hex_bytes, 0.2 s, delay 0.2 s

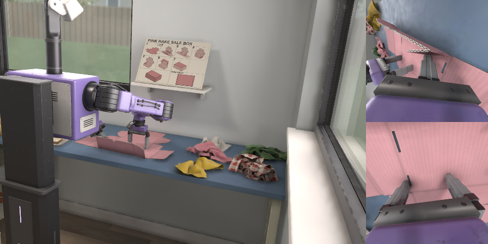R -216 614 1745, 0 100 0, -95 0 31, 93. L -390 594 1706, 66 71 -25, -66 71 26, 0. Base. Camera 629, 2 25 97, 100 -7 0

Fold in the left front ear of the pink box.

80080080080080080000074788A702800800800FFE800800800
